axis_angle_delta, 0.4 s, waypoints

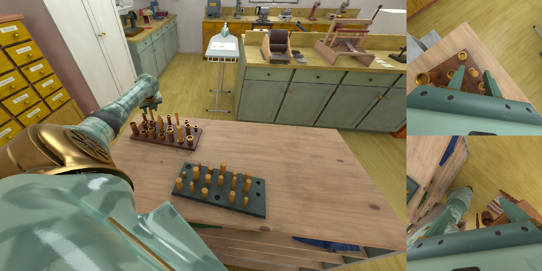R 329 -336 368, 0 1 -100, 0 -100 -1, 110. L 391 760 114, 10 44 -89, 97 -23 -1, 42. Base. Camera 95 59 613, 50 51 -70, 71 -70 0

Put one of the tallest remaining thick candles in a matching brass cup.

right position: 0.0 0.0 0.0
left position: -0.1 -1.4 5.6; rotation: -0.26 0.08 -0.96 16.9
base: 0.0 0.0 0.0
